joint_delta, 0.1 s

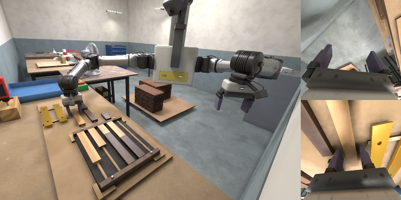R joints 82 80 -93 92 88 -79 -34, 451 -563 37, 0 0 -100, 72 -69 0, 46. L joints 98 37 -87 88 96 -98 52, 577 203 209, 0 0 -100, 0 -100 0, 94. Torso joints 248. Base. Camera 1082 -73 436, -91 -8 -41, -11 99 5

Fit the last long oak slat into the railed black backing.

R491499497498498512499500 B500500500
